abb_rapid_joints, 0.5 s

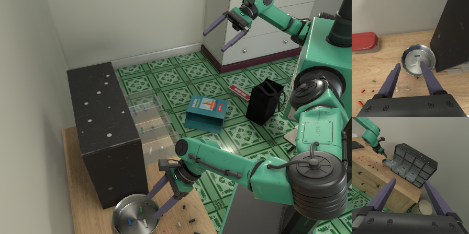R joints 9 57 6 128 -81 61 -45, 408 -80 376, 46 79 -39, 88 -37 29, 80. L joints 44 102 -66 120 -138 57 87, 392 452 132, 46 45 -76, 70 -72 0, 54. Torso joints 748. Camera 174 775 871, 29 -64 -71, -91 -41 -1
T_ROB_R: MoveAbsJ [8.8,56.6,6.4,127.6,-80.7,60.5,-44.7], vmax, fine, tool0;
T_ROB_R: g_MoveTo 80.0;
T_ROB_L: MoveAbsJ [44.0,101.9,-66.3,120.2,-138.1,56.9,87.0], vmax, fine, tool0;
T_ROB_L: g_MoveTo 54.2;
Set_torso [748.5];

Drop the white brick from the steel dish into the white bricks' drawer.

T_ROB_R: MoveAbsJ [8.6,56.6,6.6,127.7,-80.6,60.5,-44.8], vmax, fine, tool0;
T_ROB_L: MoveAbsJ [40.7,90.8,-67.9,102.3,-131.1,49.9,76.7], vmax, fine, tool0;
T_ROB_L: g_MoveTo 44.2;
